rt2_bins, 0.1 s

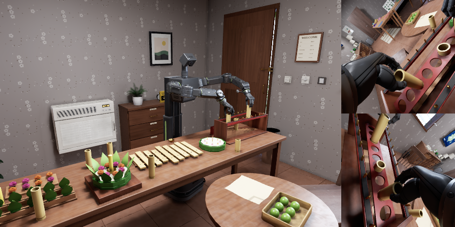R 561 -22 998, 2 -3 -100, 85 52 0, 29, tips 13 20 104, 20 60 105, 5 62 105, -8 36 47, -18 35 43. L 627 236 1040, 2 1 -100, -88 48 -1, 30, tips 13 -17 104, 19 -59 105, 5 -60 105, -8 -36 47, -18 -35 43. Base. Camera 1429 -1693 1488, -66 71 -25, 74 68 -1

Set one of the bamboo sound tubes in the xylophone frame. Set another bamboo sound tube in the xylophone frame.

0 128 128 127 128 128 128 210 128 128 128 128 128 128 128 128 128 128 128 128 128 128 128 128 128 128 128 128 128 209 128 128 128 128 128 128 128 128 128 128 128 128 128 128 128 128 128 128
